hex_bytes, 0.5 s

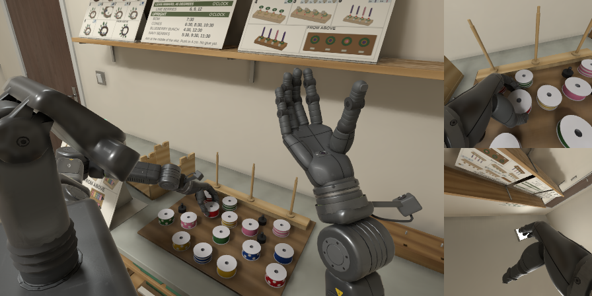R 146 72 363, -10 -99 2, -27 5 96, 96, tips 15 -12 123, 21 106 124, 4 106 125, -13 107 122, -28 104 102. L -26 643 808, 43 88 -20, -42 0 -91, 52, tips 15 -14 124, 24 -80 125, 6 -81 125, -10 -40 61, -21 -40 55. Base. Camera 692, 1 43 90, 100 -2 0

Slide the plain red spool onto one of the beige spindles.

7FF7F9800800800800000800800800800800800800800800800800800800800800C9E6C86049017E66419D68068648198007CF80D7FF7CE8108017F47DD7F47F37CD800800800
